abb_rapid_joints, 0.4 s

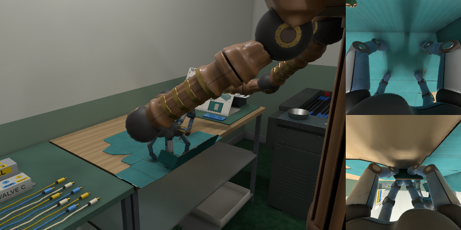R joints 45 49 -71 61 91 -76 -132, 767 -211 44, 3 71 -70, -71 51 49, 20, tips 0 -31 179, 30 0 178, 2 9 179, -8 -2 179. L joints 29 54 -93 92 54 -88 20, 625 16 20, 0 0 -100, -71 71 -1, 126, tips 0 72 179, 68 0 178, -1 -73 179, -67 -2 178. Torso joints 463. Base. Camera -147 939 642, 59 -73 -33, -78 -62 -1
T_ROB_R: MoveAbsJ [45.2,49.1,-71.2,61.0,91.2,-76.3,-131.8], vmax, fine, tool0;
T_ROB_R: g_MoveTo 20.0;
T_ROB_R: Set_thumb [0.0,-31.1,178.5];
T_ROB_R: Set_index [29.5,-0.3,178.1];
T_ROB_R: Set_middle [2.4,8.6,179.1];
T_ROB_R: Set_ring [-8.5,-2.4,179.0];
T_ROB_L: MoveAbsJ [28.6,54.3,-93.2,92.2,53.9,-88.3,19.9], vmax, fine, tool0;
T_ROB_L: g_MoveTo 125.8;
T_ROB_L: Set_thumb [0.0,72.2,178.7];
T_ROB_L: Set_index [68.1,-0.5,178.2];
T_ROB_L: Set_middle [-0.6,-73.2,178.6];
T_ROB_L: Set_ring [-67.2,-1.8,178.2];
Set_torso [463.2];
Set_base [0.0,0.0,0.0];

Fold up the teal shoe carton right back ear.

T_ROB_R: MoveAbsJ [44.1,49.1,-70.1,57.8,92.8,-77.0,-134.3], vmax, fine, tool0;
T_ROB_R: g_MoveTo 0.0;
T_ROB_R: Set_thumb [0.0,-22.0,174.1];
T_ROB_R: Set_index [16.5,-0.2,172.5];
T_ROB_R: Set_middle [1.2,-3.4,170.5];
T_ROB_R: Set_ring [3.5,-1.2,170.4];
T_ROB_L: MoveAbsJ [28.2,53.6,-93.8,90.8,53.5,-87.4,19.5], vmax, fine, tool0;
T_ROB_L: g_MoveTo 129.6;
T_ROB_L: Set_thumb [0.0,71.7,178.6];
T_ROB_L: Set_index [59.0,-1.5,179.5];
T_ROB_L: Set_middle [-0.9,-77.0,178.9];
T_ROB_L: Set_ring [-57.7,-1.7,179.0];
Set_torso [462.0];
Set_base [0.1,-0.2,0.0];
